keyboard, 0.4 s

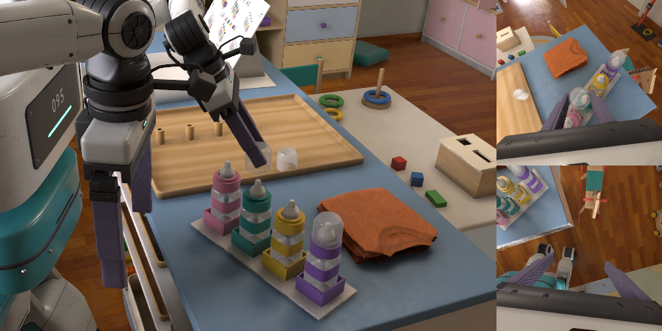R -118 437 546, 0 100 0, -6 0 -100, 128. L 47 545 949, 52 86 -1, -1 0 -100, 50. Base. Camera 760, 3 52 85, 100 -5 0

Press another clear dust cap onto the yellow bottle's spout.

L> a22 f5 s66 e2 x2
